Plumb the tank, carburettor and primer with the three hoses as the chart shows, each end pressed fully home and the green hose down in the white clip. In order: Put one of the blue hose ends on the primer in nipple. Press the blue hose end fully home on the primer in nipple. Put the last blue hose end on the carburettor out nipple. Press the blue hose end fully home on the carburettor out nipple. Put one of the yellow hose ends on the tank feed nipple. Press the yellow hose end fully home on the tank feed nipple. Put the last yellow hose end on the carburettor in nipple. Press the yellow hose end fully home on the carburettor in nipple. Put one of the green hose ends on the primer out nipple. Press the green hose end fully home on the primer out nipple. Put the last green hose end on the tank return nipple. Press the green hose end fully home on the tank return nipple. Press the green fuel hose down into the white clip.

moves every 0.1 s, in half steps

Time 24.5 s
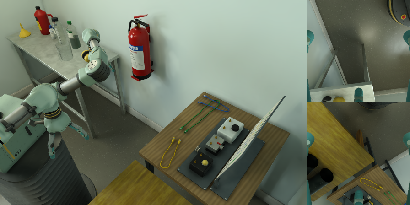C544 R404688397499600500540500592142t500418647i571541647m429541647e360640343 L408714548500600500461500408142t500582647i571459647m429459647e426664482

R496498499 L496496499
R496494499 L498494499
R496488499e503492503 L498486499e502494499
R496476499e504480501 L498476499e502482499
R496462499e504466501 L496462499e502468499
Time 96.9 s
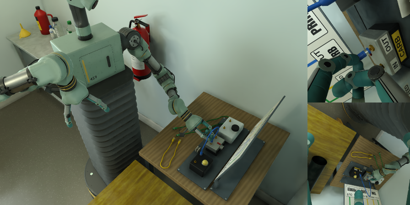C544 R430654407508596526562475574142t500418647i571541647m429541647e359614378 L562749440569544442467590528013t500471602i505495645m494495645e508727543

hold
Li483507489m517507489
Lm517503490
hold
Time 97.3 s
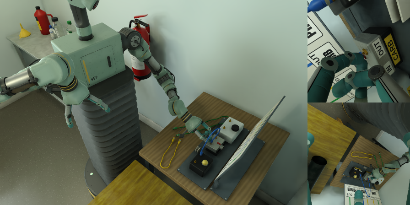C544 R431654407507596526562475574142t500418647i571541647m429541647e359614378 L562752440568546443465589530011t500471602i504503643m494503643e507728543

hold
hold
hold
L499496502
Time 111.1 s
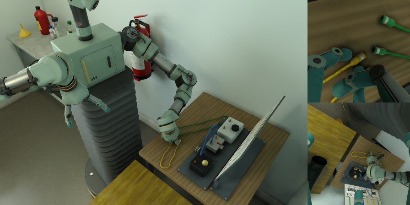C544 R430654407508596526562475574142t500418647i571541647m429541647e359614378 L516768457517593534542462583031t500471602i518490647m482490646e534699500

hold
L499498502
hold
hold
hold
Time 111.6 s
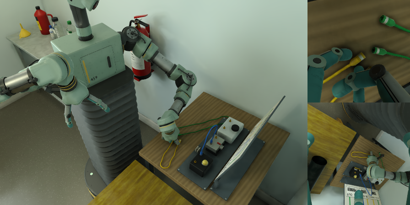C544 R430654407508596526562475574142t500418647i571541647m429541647e359614378 L516768457517593534542462583031t500471602i518490647m482490646e534699500

L498500499
L498502499
L498504499
Lm500499501
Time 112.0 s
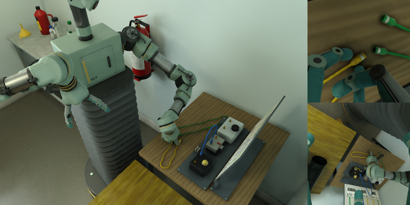C544 R430654407508596526562475574142t500418647i571541647m429541647e359614378 L516769457517593534542462583031t500471602i518491646m482491646e534699500

Li499497501m500497501
Li499495501m500496502
Li499493502m500494502
Li499491502m499492502
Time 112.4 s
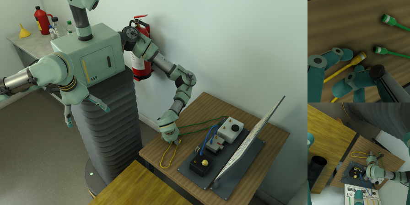C544 R430654407508596526562475574142t500418647i571541647m429541647e359614378 L516769457517593534542462583030t500471602i518490646m482491647e534699500

Li490500501m509500501
Li479509493m521509493
Li481509493
Li488505495m513505495
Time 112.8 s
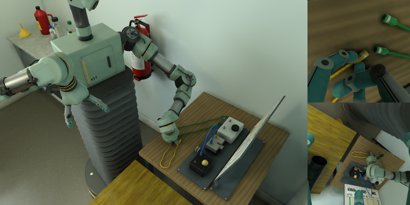C544 R430654407508596526562475574142t500418647i571541647m429541647e359614378 L516769456517593534542462583018t500471602i510496646m490496646e534699500

Li489500496m512500496
Lm511499496
hold
hold
hold
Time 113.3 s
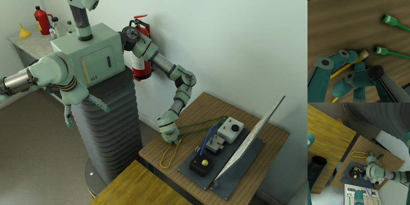C544 R430654407508596526562475574142t500418647i571541647m429541647e359614378 L516769456517593534542462583019t500471602i510495647m489496647e534699500

hold
Li484507489m516506489
Li483508489m517507489
Li484507490m516506490
Li488503493m512502493
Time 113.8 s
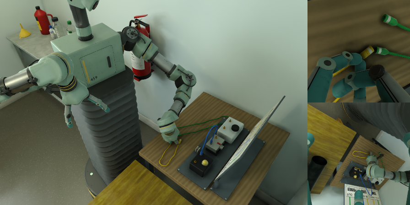C544 R430654407508596526562475574142t500418647i571541647m429541647e359614378 L516769457517593534542462583010t500471602i505500643m495500643e534700500

Li488504491m512503492
hold
Li488503492
Lm512501493
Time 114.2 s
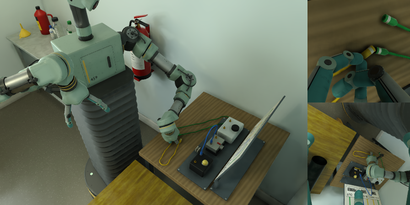C544 R430654407508596526562475574142t500418647i571541647m429541647e359614378 L516769457517593534542462583011t500471602i505502642m495502642e534700500

hold
hold
Li511489504m490488504
Li512488504m488488504
Li512490504m488490504
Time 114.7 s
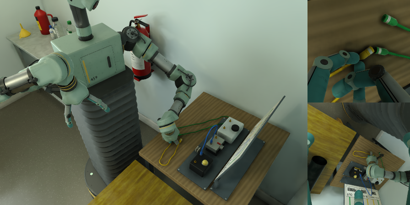C544 R430654407508596526562475574142t500418647i571541647m429541647e359614378 L516769457517593534542462583020t500471602i511495644m489494644e534700500

hold
Li506495503m492495503
Li508493504m490493504
Li510491504m489491504
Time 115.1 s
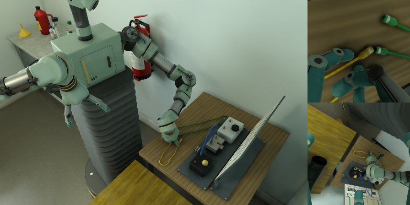C544 R430654407508596526562475574142t500418647i571541647m429541647e359614378 L516769457517593534542462583029t500471602i517491646m483491646e534699500

Li511490505m488490505
Li510490504
Li509490504m491491504
hold
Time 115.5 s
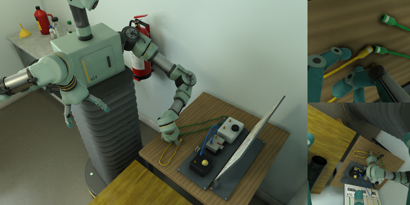C544 R430654407508596526562475574142t500418647i571541647m429541647e359614378 L516768456517593533542463583034t500471602i520488648m479488648e534699500

hold
L499504504
L498500506
L500496508
L502492515
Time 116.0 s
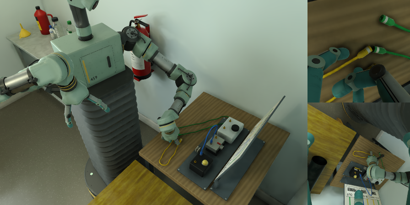C544 R430654407508596526562475574142t500418647i571541647m429541647e359614378 L516768457517593533542463583039t500471602i522485649m477485649e534698500

L506494522
L509498527i493509495m508507496
L510504525i490512494
L507508521i492509496m508507497
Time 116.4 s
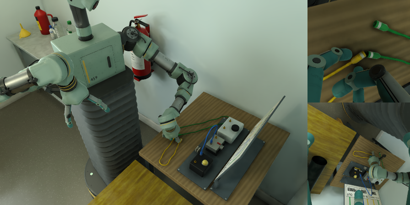C544 R430654407508596526562475574142t500418647i571541647m429541647e359614378 L518768460517593534542462583030t500471602i517491645m482490646e536698503

L503508511
hold
L499502502
hold
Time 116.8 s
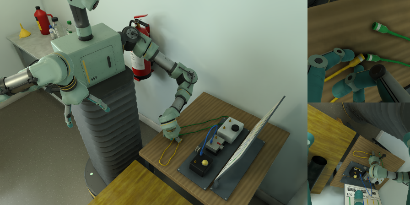C544 R430654407508596526562475574142t500418647i571541647m429541647e359614378 L518769461517593534542462583028t500471602i516492645m483491646e536699504

hold
L499496502
hold
L499494502
L499494502
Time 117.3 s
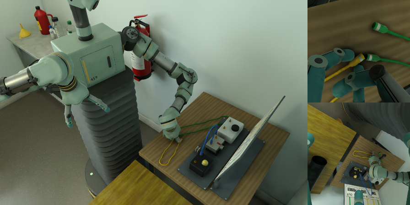C544 R430654407508596526562475574142t500418647i571541647m429541647e359614378 L518769461517593534542462583028t500471602i516492645m483491646e536698504

L499494502
L499494502
hold
hold
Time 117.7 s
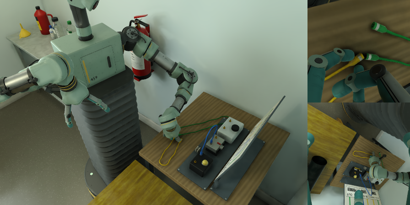C544 R430654407508596526562475574142t500418647i571541647m429541647e359614378 L518768461517593534542462583028t500471602i516492645m483491646e536698504

hold
hold
Li488507498m510506499
Li483509494m518510493
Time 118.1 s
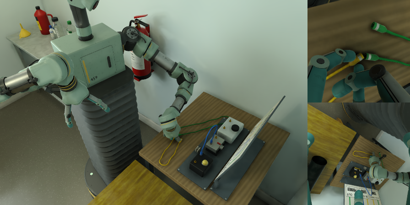C544 R430654407508596526562475574142t500418647i571541647m429541647e359614378 L518768461517593534542462583021t500471602i511495645m488493646e536698504

Lm516509493
Li487505493m515508491
Li484502492m520509488
Li486499494m519509488
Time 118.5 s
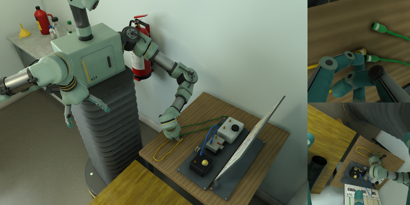C544 R430654407508596526562475574142t500418647i571541647m429541647e359614378 L518768461517593534542462583010t500471602i504504641m495498643e536698504

Li488500494
hold
hold
Li488498495
